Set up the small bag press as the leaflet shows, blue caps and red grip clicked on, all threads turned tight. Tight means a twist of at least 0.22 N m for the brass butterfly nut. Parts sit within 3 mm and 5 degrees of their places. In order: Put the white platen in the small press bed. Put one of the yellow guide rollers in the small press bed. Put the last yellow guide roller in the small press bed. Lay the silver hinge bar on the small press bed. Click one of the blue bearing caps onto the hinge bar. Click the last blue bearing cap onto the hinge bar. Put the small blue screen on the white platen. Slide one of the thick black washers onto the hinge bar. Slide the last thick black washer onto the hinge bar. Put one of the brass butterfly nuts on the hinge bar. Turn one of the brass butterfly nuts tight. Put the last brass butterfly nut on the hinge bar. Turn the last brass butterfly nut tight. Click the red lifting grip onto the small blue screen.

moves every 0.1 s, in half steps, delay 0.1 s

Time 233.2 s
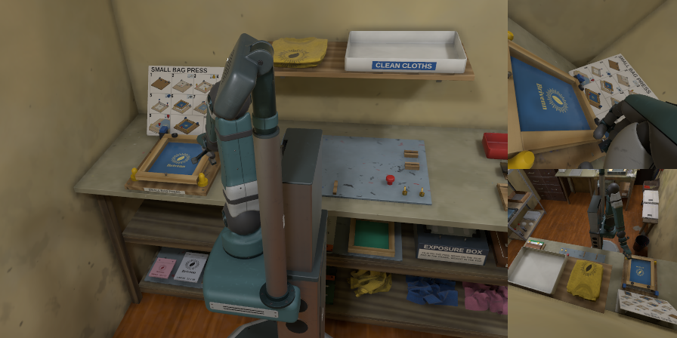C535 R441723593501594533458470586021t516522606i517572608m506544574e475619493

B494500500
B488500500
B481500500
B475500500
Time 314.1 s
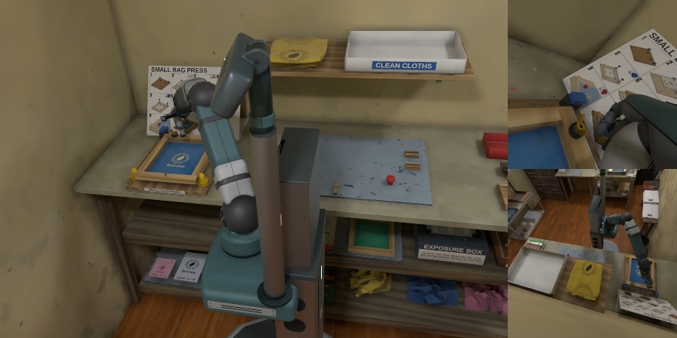C535 R406727651497600508463491593031t517515611i516577609m506544575e452643546

R503458499512500504500t500508497i501491495m500500497
R501474498t500502499i500499500m500500499
Rt500500499i499502501
R500498500500500500500i499504501
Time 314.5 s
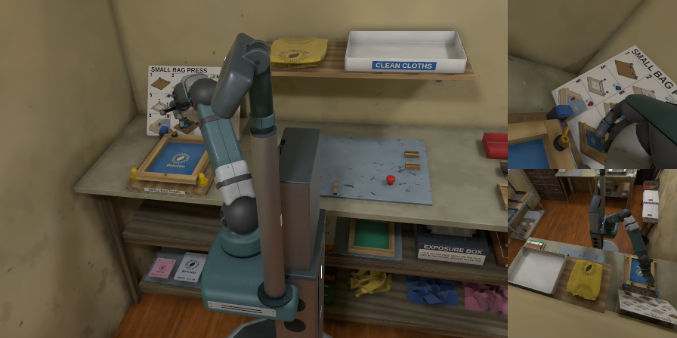C535 R407718651494599515463484592024t516520607i517573606m506544573e454639542

Rm500500501
hold
Rt501498502i500503504m500499503
Rt502493511i500510513m499502518
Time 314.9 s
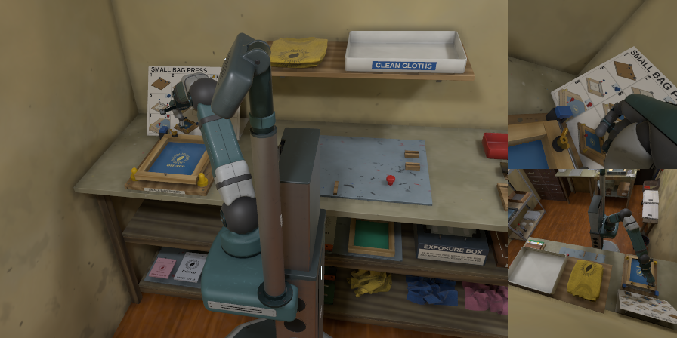C535 R407718651494599515463484592028t516517607i516577608m506544574e454639542

Rt501483516i502520517m498519539
Rt499476513i503521512m498552546
Rt499480506i505516504m499555533
Rt500487500i504508499m500539513
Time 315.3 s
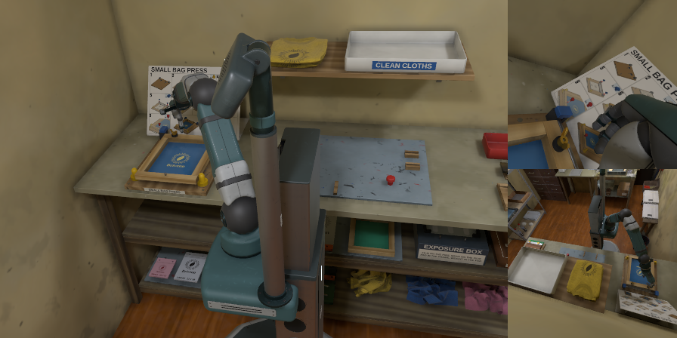C535 R407718651494599515463484592076t516497624i518601625m504574621e454639542

Rt499494499m500521500
hold
hold
hold
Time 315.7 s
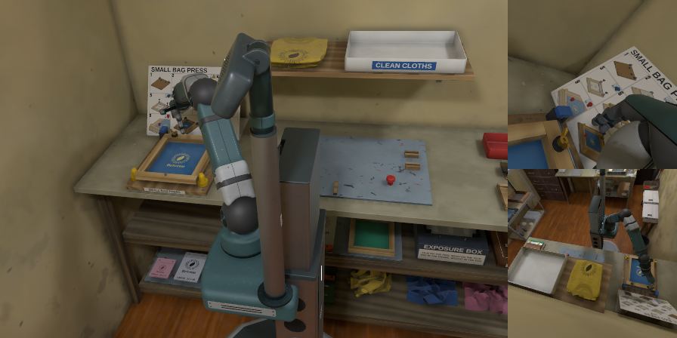C535 R407718651494599515463484592096t515488623i521603625m504605625e454639542

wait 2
R514502478502500501500t500515501i500490500m500489500
R529502452505502503500t500516501i500489500m500487500
R547502427507504504500t500514501i500489500m500488500
R554504413507504504500t500512500i500490500m500488500
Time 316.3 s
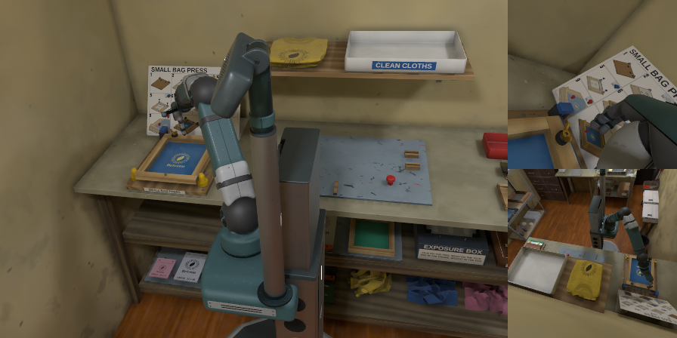C535 R410718647494598517464482592082t515499624i521595626m504597625e456635538

R559506404508504502500t500513500i500488500m500488500
R560506401510504503500t500512500i500489500m500488500
R560506401508504502500t500504500i500496500m500495500
R557508403507504504500t500503500i500496500m500495500
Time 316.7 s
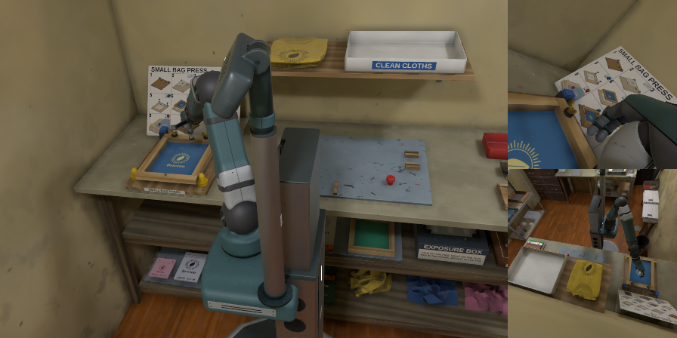C535 R421719628492597524467475591054t515513624i521582625m504583625e463626522

R550506413507504504500t500503500i500496500m500499500
R544506424505504503500t501520497i500486498m500493499
R537504438504504500500t500507499i500494499m500497499
R529504452t500496500i500502500m500499500
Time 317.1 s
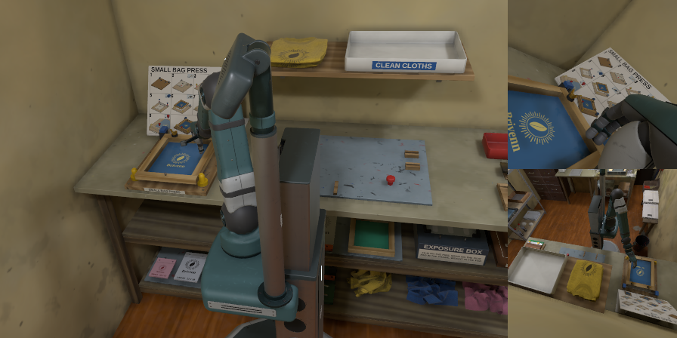C535 R431720609490595530471469590042t515520624i521575625m504579625e469621507

R516502472500502500500m500501501
hold
R500502500500500500500
Rt500499500
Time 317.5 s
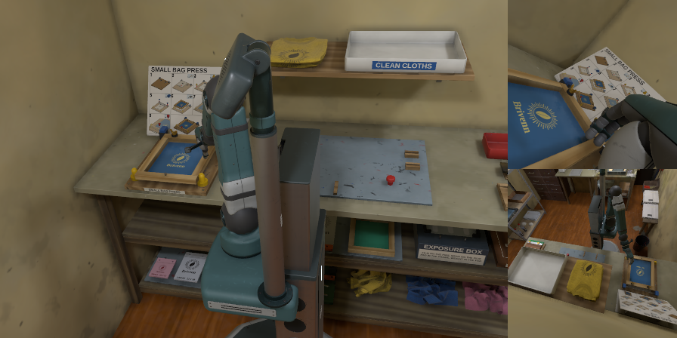C535 R435721603490594531472467590045t515517624i521576625m504577625e471620501

R500500500
hold
B497500500
B491500500
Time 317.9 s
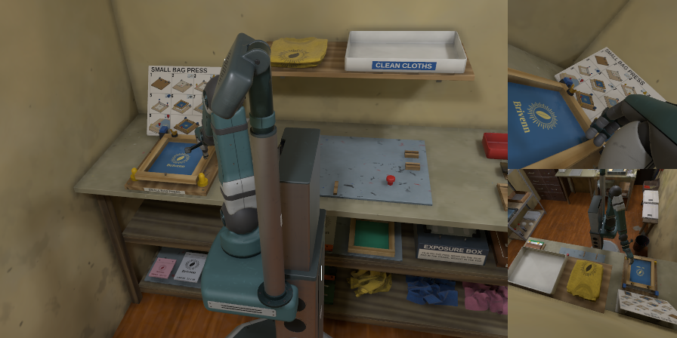C535 R435721603490594531472467590046t515516624i521577625m504577625e471620501

B483500500
B476500500
B469500500
B463500500
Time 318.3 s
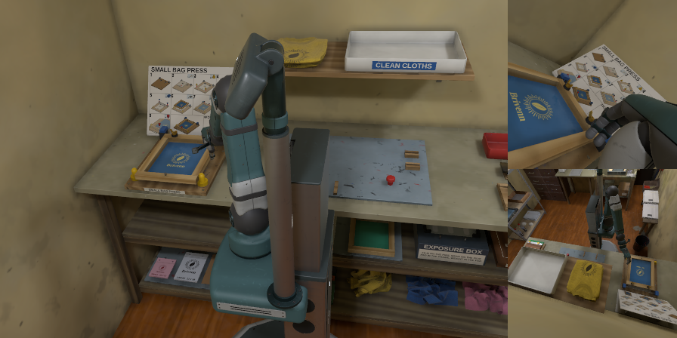C535 R443721601490594531472467590046t515516624i521577625m504577625e477620499

B457500500
B452500500
B447500500
B442500499
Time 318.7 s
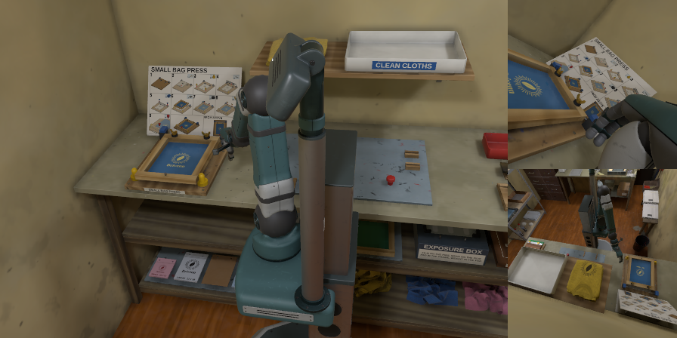C535 R461721597490594531472467590046t515516624i521577625m504577625e494620496

B437500499
B433500500
B431500500
B428500500
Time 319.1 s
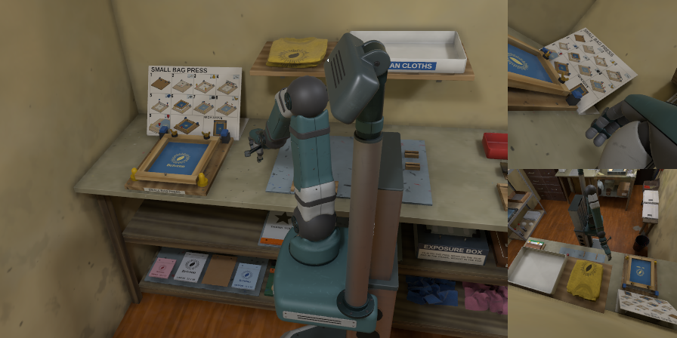C535 R487721591490594531472467590046t515516624i521577625m504577625e519620490

B426500499
B425500500
B425500500
B425500500
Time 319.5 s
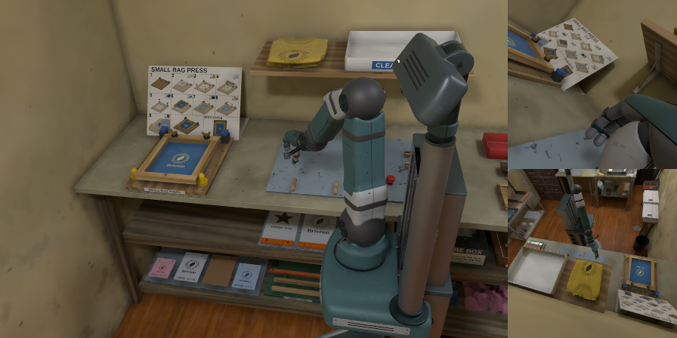C535 R518721584490594531472467590046t515516624i521577625m504577625e549620483

B425500499
B427500499
B429500499
B432500500
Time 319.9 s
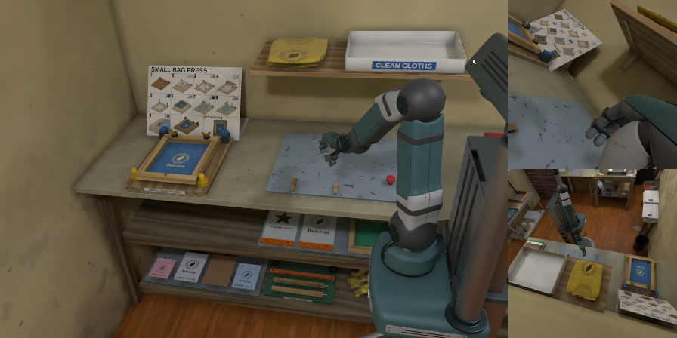C535 R548721577490594531472467590046t515516624i521577625m504577625e580620476

B436500500
B440500500
B444500500
B448500500
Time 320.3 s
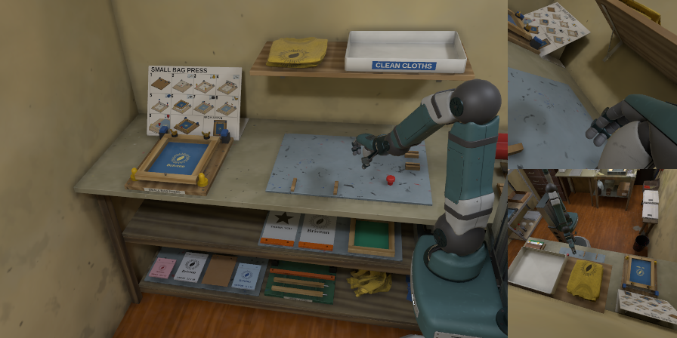C535 R574721572490594531472467590046t515516624i521577625m504577625e607620470

B454500500
B460500499
B466500499
B472500500
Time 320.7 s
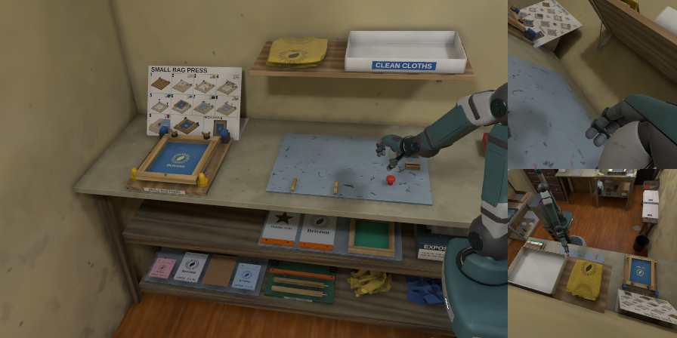C535 R593721567490594531473467590046t515516624i521577625m504577625e626620466

B479500500
B487500500
B494500500
hold
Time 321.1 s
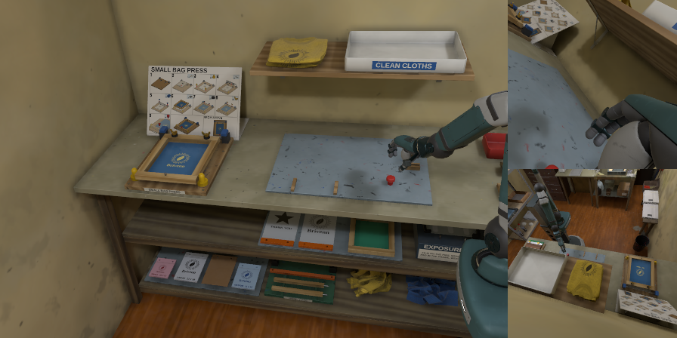C535 R600721566490594531473467590046t515516624i521577625m504577625e635620464

hold
R497512505492500498500
R495524513485500494500
R492536520479500493500
